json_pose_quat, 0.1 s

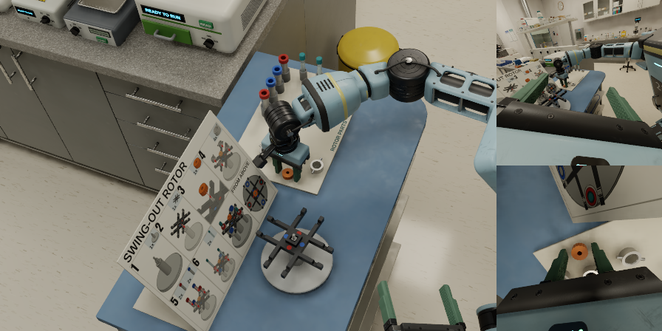R 627 -372 927, 0 0 -100, 81 -59 0, 45. L 425 116 1226, 6 -100 -7, -93 -3 -37, 110. Base. Camera 616 591 2296, 7 -59 -81, -99 4 -11
{"right": {"position": [0.627, -0.372, 0.927], "rotation": [0.001, -0.890, -0.455, -0.002], "gripper": 0.045}, "left": {"position": [0.425, 0.116, 1.226], "rotation": [0.364, 0.427, -0.594, 0.576], "gripper": 0.110}, "base": [0.000, 0.000, 0.000]}

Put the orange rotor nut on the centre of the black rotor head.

{"right": {"position": [0.627, -0.372, 0.924]}}
